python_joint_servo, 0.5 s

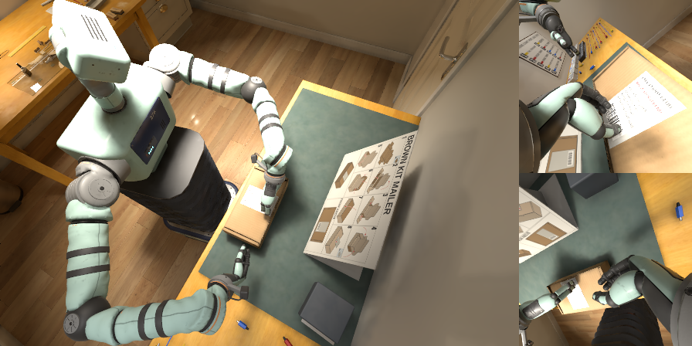R joints 44 77 -27 97 144 -91 130, 484 -264 1017, -6 97 -22, 21 -21 -95, 13, tips 13 26 105, 18 52 105, 3 52 106. L joints 79 23 -58 77 108 -75 -6, 502 -86 932, 0 0 -100, -3 100 0, 31, tips 12 -17 104, 17 -60 105, 4 -60 106. Torso joints 233. Base. Camera 600 -324 1734, -18 38 -91, 96 28 -7
right.servo_j([0.760, 1.337, -0.465, 1.687, 2.516, -1.582, 2.270])
right.gripper.move(0.013)
right.move_thumb(0.013, 0.026, 0.105)
right.move_index(0.018, 0.052, 0.105)
right.move_middle(0.003, 0.052, 0.106)
left.servo_j([1.376, 0.409, -1.013, 1.343, 1.888, -1.317, -0.101])
left.gripper.move(0.031)
left.move_thumb(0.012, -0.017, 0.104)
left.move_index(0.017, -0.060, 0.105)
left.move_middle(0.004, -0.060, 0.106)
torso.move(0.233)
base.move(0.000, 0.000, 0.000)

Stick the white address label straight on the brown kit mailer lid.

right.servo_j([0.659, 1.442, -0.397, 1.726, 2.599, -1.576, 2.208])
right.gripper.move(0.045)
right.move_thumb(0.013, 0.010, 0.105)
right.move_index(0.018, 0.068, 0.105)
right.move_middle(0.003, 0.068, 0.106)
left.servo_j([1.397, 0.510, -0.986, 1.457, 1.951, -1.365, -0.044])
left.gripper.move(0.055)
left.move_thumb(0.013, -0.005, 0.104)
left.move_index(0.017, -0.074, 0.105)
left.move_middle(0.004, -0.075, 0.105)
